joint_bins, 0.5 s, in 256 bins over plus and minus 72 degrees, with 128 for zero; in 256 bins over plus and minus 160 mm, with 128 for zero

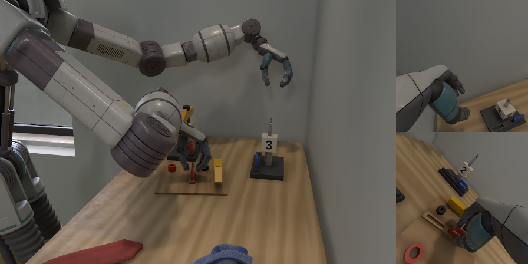R joints 59 25 -84 113 15 -105 87, 533 18 60, -4 -18 -98, 98 -20 0, 22, tips 21 37 153, 34 79 155, 9 80 154. L joints 72 25 -26 53 66 -77 -10, 915 254 309, -14 -34 -93, -92 38 0, 41, tips 21 -28 153, 30 -88 154, 6 -89 155. Torso joints 558. Base. Camera 337 -1180 549, 17 94 -29, 98 -18 0

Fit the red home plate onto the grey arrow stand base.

127 128 128 127 127 129 128 47 128 128 128 128 128 128 128 128 128 128 128 128 128 128 128 128 87 128 128 128 128 128 128 128 128 128 128 128 128 128
